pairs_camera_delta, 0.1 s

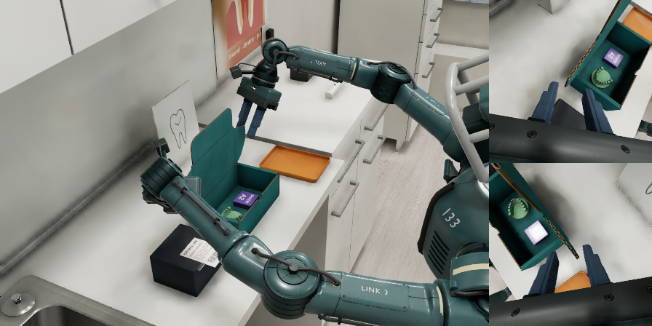R 5 -89 1437, -33 90 27, -61 -42 67, 36. L -136 77 1203, 6 24 97, 100 -1 -5, 36. Base. Camera 867, -4 -83 -55

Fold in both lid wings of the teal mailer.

R: position x=+2 y=+22 z=-4 | L: position x=+13 y=+5 z=+18 rotation rx=+0.1 ry=+0.0 rz=+0.0 | base forward=+0 left=+0 turn_left=+0.0
